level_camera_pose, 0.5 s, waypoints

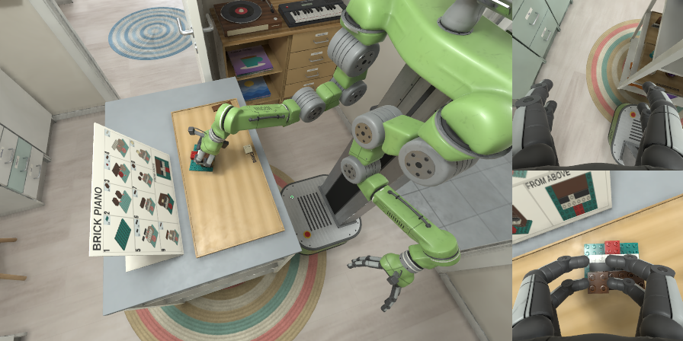R -206 751 476, -52 85 3, 6 0 100, 20, tips 18 -18 130, 18 18 130, -18 21 131, -18 -21 131. L 381 845 36, -45 84 -31, -55 2 84, 126, tips 18 74 147, 18 -74 147, -18 -74 147, -18 74 147. Base. Camera 835, 1 88 48, 100 -1 0
R449688369448585503506500600020t500500500i500500500m500500500r500500500 L595711259455584469445502584126t500500500i500500500m500500500r500500500 B500500500

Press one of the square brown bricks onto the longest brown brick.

R448689369448585503506500600040t500488502i500512501m500488492r500511492
